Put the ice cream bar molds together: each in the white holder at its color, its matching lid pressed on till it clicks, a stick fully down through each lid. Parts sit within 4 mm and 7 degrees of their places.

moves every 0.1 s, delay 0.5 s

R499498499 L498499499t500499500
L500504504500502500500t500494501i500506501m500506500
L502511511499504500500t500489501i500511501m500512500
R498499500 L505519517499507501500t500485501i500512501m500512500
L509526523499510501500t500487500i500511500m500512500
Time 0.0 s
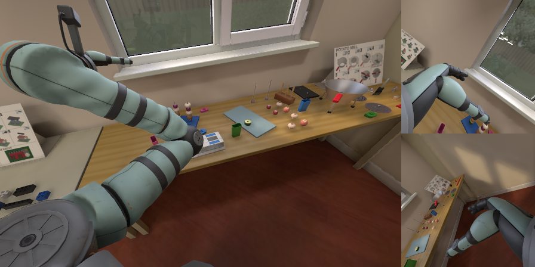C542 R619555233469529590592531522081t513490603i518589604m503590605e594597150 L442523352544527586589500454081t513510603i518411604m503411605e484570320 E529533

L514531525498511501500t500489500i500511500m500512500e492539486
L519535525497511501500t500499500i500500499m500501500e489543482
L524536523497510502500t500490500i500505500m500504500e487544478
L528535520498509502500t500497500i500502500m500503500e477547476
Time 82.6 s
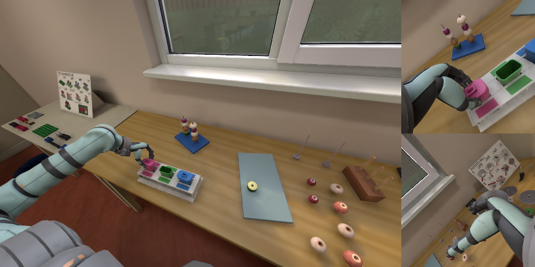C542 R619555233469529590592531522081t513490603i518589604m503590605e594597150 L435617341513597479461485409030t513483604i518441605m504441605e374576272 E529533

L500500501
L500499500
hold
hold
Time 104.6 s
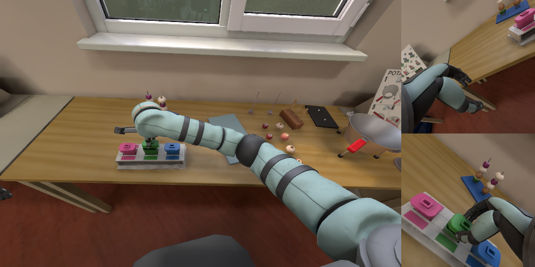C550 R456612331478596483495517598030t513517604i518559605m503560605e539584304 L376605273513599505530501405046t513490604i518432605m504432605e379576176 E488540

R498498494505500498500
R500499496509500497500
R500500497510500496500
R500500497510500496500
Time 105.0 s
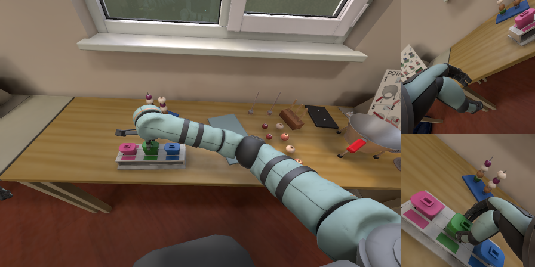C550 R455614331478596483494517598030t513517604i518559605m503560605e539585304 L376605273513599505530501405046t513490604i518432605m504432605e379576176 E488540

R501500498507500498500
R502501500504500499500
hold
R502499500
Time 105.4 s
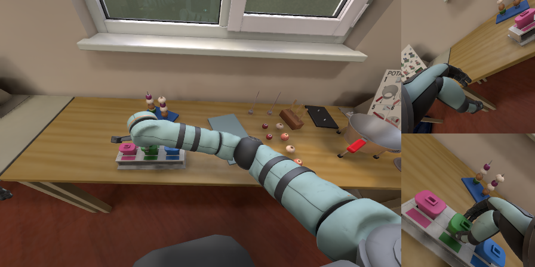C550 R454614330482598493495506600030t513517604i518559605m503560605e537585303 L376605273513599505530501405046t513490604i518432605m504432605e379576176 E488540

hold
hold
R501501499t503527491i499481493m501490497
R501504499t503528491i499480493
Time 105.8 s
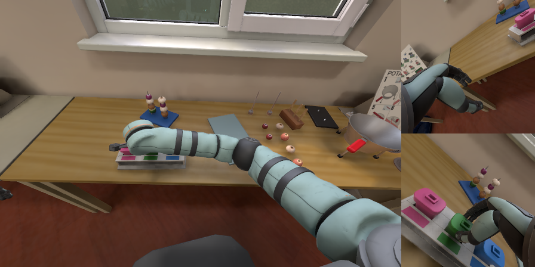C550 R454615330484599500495499600030t513517604i518559605m503560605e537585303 L376605273513599505530501405046t513490604i518432605m504432605e379576176 E488540

R501506499
R501508499
R501509499
R501511499
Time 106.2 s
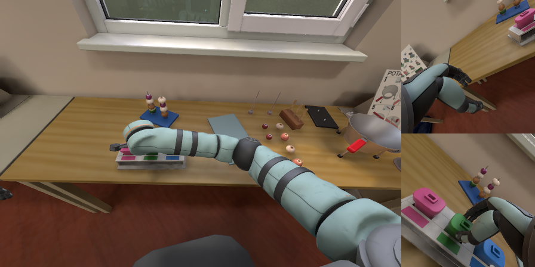C550 R455615330484599500495499600030t513517604i518559605m503560605e537585303 L376605273513599505530501405046t513490604i518432605m504432605e379576176 E488540

hold
R501510500499500499500
hold
hold
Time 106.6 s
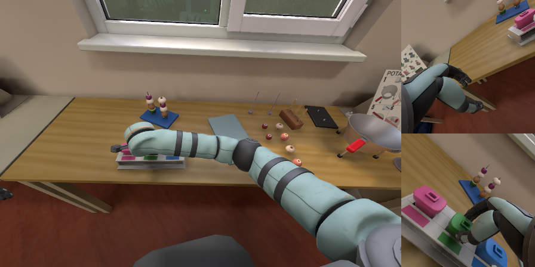C550 R454617330484599501495498600029t513517604i517559605m504559605e537586303 L376605273513599505530501405046t513490604i518432605m504432605e379576176 E488540

R502505499t501523494i500486496m500493498
R502502499t500508499i500495499m500498500
R501501499t500499500i500501500m500501500
R501501499t500499500m500501500
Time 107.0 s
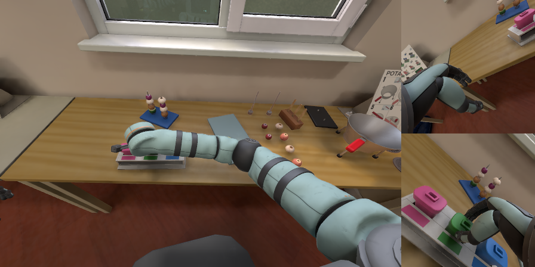C550 R454617331484599501495498600029t514517604i517559605m504559604e536586303 L375605274513599505530501405046t513490604i518432605m504432605e378576177 E488540

Rt500498500i500501500m500502500
Rt500498500i500502500m500502500
Rt500495500i500506500m500506500
Rt499495500i500508500m500506500
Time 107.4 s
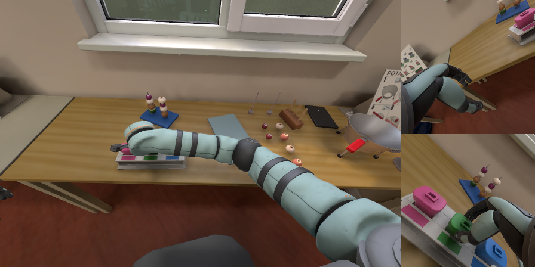C550 R454617330485599500495499600031t514516604i517560605m504560605e537586303 L376605273513599505530501405046t513490604i518432605m504432605e379576176 E488540

R501498499t499497500i500505500
R502497499t499501500i500500501m499500500
R504492499t500503500i500498500
R508486500500502501500
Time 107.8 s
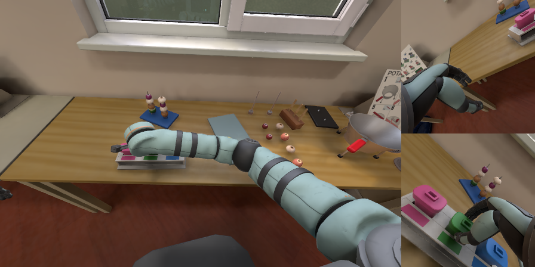C550 R455617330485599500495499600038t514513604i517563605m504563605e537586302 L376605273513599505530501405046t513490604i518432605m504432605e379576176 E488540

R517482501500504503500e513499505
R527481501500506505500e523502506
R539482503501508507500
R547484505501510508500
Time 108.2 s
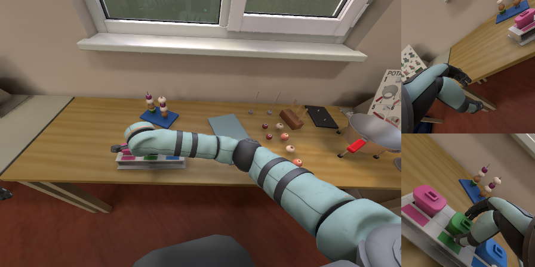C550 R455617330485599500495499600044t513511604i517567605m504567605e537586302 L376605273513599505530501405046t513490604i518432605m504432605e379576176 E488540

R551488507501511508500
R553491508501512509500
R555494509501512509500e550506492
R555496510502512508500
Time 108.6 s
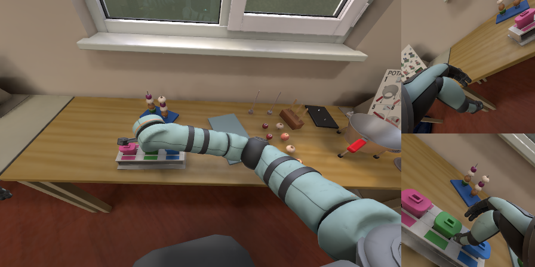C550 R463609330479598502502499600041t513513604i517566605m503566605e543586304 L376604273513599505530501405046t513490604i518432605m504432605e379575176 E488540

R554498511502512508500
R554499512503512508500
R554500512503511508500
R553501512503511507500e547495476
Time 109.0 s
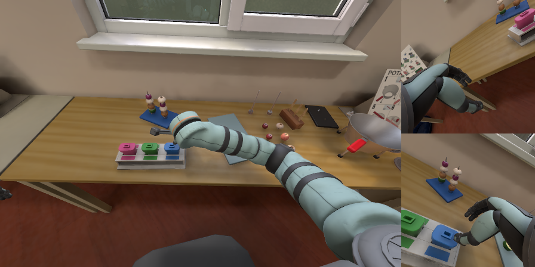C550 R485604334467594508519498598040t513513604i517566605m503566605e562591302 L376604273513599505530501405046t513490604i518432605m504432605e379575176 E488540

R553501512504512507500e545492474
R553501511505512507500e542492472
R553501511505512507500e538491470
R552501512505512507500e534489469
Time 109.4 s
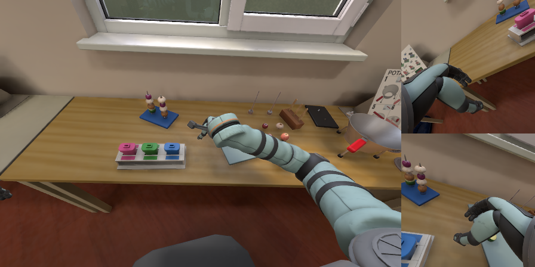C550 R508604339457589518536498593040t513513604i517566605m503566605e584593295 L376604273513599505530501405046t513490604i518432605m504432605e379576176 E488540

R552501512505512507500e530488469
R552502511505512507500e527489470
R552501511506512506500
R552500512507512506500
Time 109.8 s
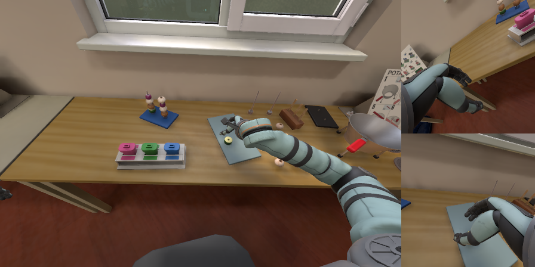C550 R531605344452582531551498586040t513513604i517566605m503566605e604590283 L375604273513599505530501405046t513490604i518432605m504432605e378576176 E488540

R552500511507512506500
R551500511507512505500e511495477
R551499511507512505500e508496480
R551499511507512505500e505501481
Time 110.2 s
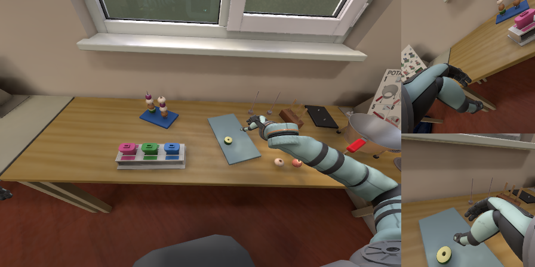C550 R556605351450573548568498574040t513513604i517566605m503566605e620584266 L375604273513599505530501405046t513490604i518432605m504432605e378576176 E488540

R551499511508512505500e501508483
R551499511508512504500e495520485
R551499512508513504500e492522489
R550500513509513504500e492517495
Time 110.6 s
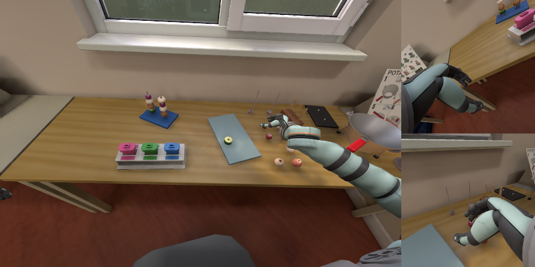C550 R576605356453564561578497563040t513513604i517566605m503566605e624581258 L375604273513599505530501405046t513490604i518432605m504432605e378576176 E488540

R550500513509512503500
R548500514509512503500e487521503
R544501513508512503500e483525507
R538502512507510502500
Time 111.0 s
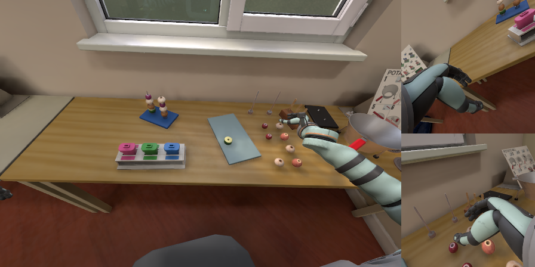C550 R599605361461553575588497548040t513513604i517566605m503566605e625584250 L375604273513599505530501405046t513490604i518432605m504432605e378576176 E488540

R529502510505508501500
R520500507504506501500
R509499504
hold
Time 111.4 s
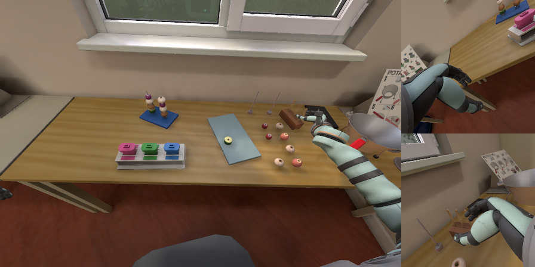C550 R621605368473541587595497531040t513513604i517566605m503566605e622591249 L375604273513599505530501405046t513490604i518432605m504432605e378576176 E488540

hold
hold
R500499499
hold
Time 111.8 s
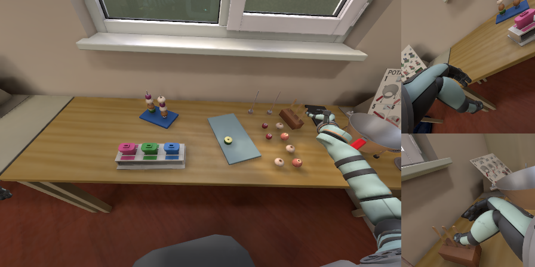C550 R633605372481534592598497521040t513513604i517566605m503566605e617596253 L375604273513599505530501405046t513490604i518432605m504432605e378575176 E488540

R499500502t500506500i500494500m500495500
R497503508t500510500i500490500m500490500
R496506512500501500500t500507499i500496500m500498500
R495507513t499500500m500500501
R496506511t500503500i500497500m500496500
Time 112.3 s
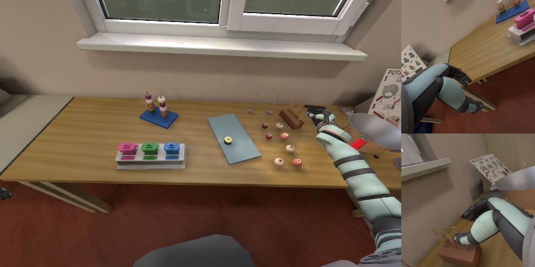C550 R633605372481534592598497521040t513513604i517566605m503566605e617597253 L375604273513599505530501405046t513490604i518432605m504432605e378575176 E488540

R497504508t500502500m500496500
R498502505t500504500m500495500
Rt500508498i500496499m500498499
Rt501518495i500489497m500494498
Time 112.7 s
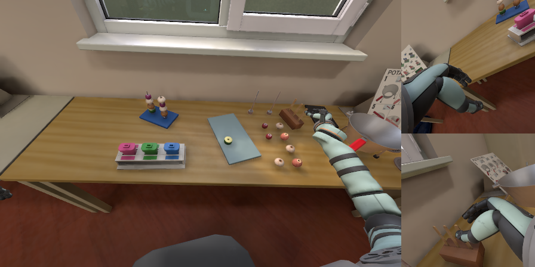C550 R632607375482534592598497521026t513520604i517559605m503559605e614598257 L375604273513599505530501405046t513490604i518432605m504432605e378576176 E488540

Rt500502500i500499500m500499500
Rt501506498i500495499m500497499
Rt499490503i500506502m500502501
Rm500502501
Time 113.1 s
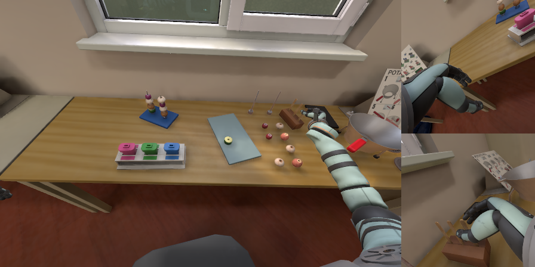C550 R631610379482534592598497520022t513522604i517556605m503557605e611599261 L375604273513599505530501405046t513490604i518432605m504432605e378575176 E488540

hold
hold
R500498499t500504500i500497500m500497500
Rt500506500i500495500m500495500
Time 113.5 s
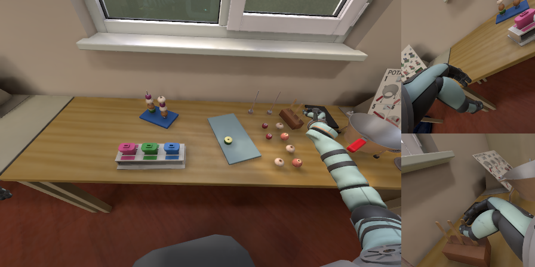C550 R631610379482534592598497520009t513531602i517551604m503554604e611599261 L375604273513599505530501405046t513490604i518432605m504432605e378576176 E488540

Ri500495500
Rt500505500i500495500m500495500
Rt500505500i500495500m500495500
Rt500505500i500494500m500495500
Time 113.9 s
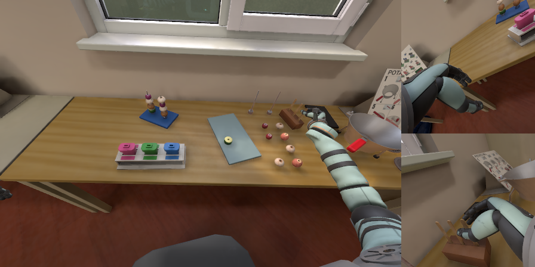C550 R631610379482534592598497520019t512524605i517555605m503555605e611599261 L375604273513599505530501405046t513490604i518432605m504432605e378575176 E488540

Rt500505500i500494500m500495500
Rt500505500i500495500m500495500
Rt500504498i500497498m500499499
Rt501508496i500495497m501499498
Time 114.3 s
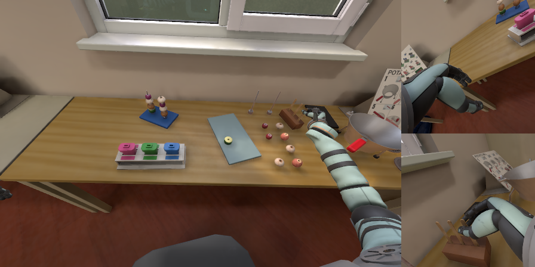C550 R631610379482534592598497520008t513529605i517550605m503550605e611599261 L375604273513599505530501405046t513490604i518432605m504432605e378575176 E488540

Rt501512495i500494497m501498498
Rt501511496
Rt501509497
Ri499493497m500496498
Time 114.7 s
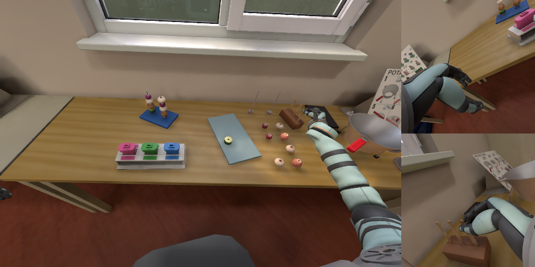C550 R631610379482534592598497520000t513533605i517545606m503545606e611599261 L375604273513599505530501405046t513490604i518432605m504432605e378575176 E488540

hold
hold
hold
hold
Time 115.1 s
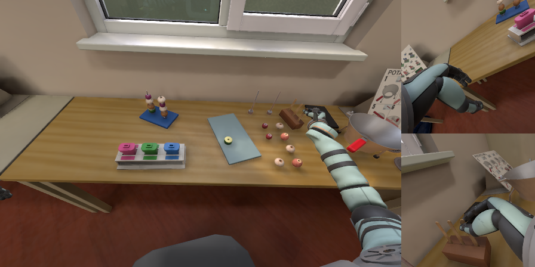C550 R631610379482534592598497520000t513535604i518545605m504546605e611599261 L375604273513599505530501405046t513490604i518432605m504432605e378575176 E488540

hold
hold
R500496499
R500490499e505494500
